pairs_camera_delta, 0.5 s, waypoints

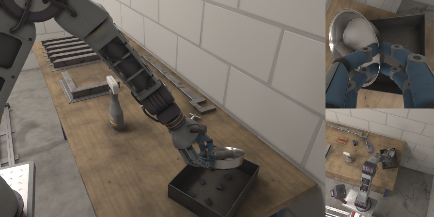R 130 154 820, 59 74 34, -54 66 -52, 0, tips 18 -6 146, 18 6 146, -18 6 146, -18 -7 146. Base. Camera 1623, 0 -84 -55

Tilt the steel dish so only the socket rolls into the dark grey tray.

position x=+9 y=+5 z=-6 rotation rx=-12.3 ry=-8.5 rz=-10.2 thumb thumb_x=+2 thumb_y=+30 thumb_z=-21 index index_x=-2 index_y=-39 index_z=-28 middle middle_x=-2 middle_y=-35 middle_z=-23 ring ring_x=-2 ring_y=+41 ring_z=-35 | base forward=+0 left=+0 turn_left=+0.0
